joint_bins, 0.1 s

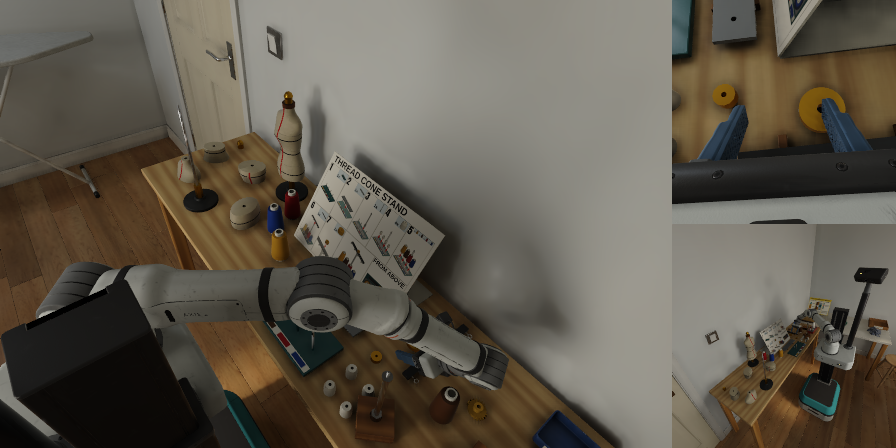R joints 131 74 53 34 86 39, -250 -544 51, 71 -3 -71, -4 -100 0, 70. Torso joints 532. Base. Camera -497 -62 919, 55 -47 -69, -62 -78 5

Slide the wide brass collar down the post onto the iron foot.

128 132 117 129 129 135 162 128 128 128 128
